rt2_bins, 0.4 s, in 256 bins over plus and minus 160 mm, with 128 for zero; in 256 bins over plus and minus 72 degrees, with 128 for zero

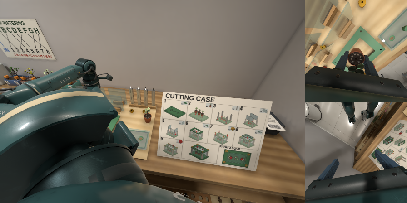R 329 -125 384, 0 0 -100, 0 100 0, 110. L 149 631 139, 1 0 -100, -32 -95 0, 44. Base. Head 53 38. Camera 81 68 540, 47 62 -62, 80 -61 0

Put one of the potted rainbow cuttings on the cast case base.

0 128 128 128 128 128 128 0 190 83 140 129 128 129 159 128 128 128 128 128
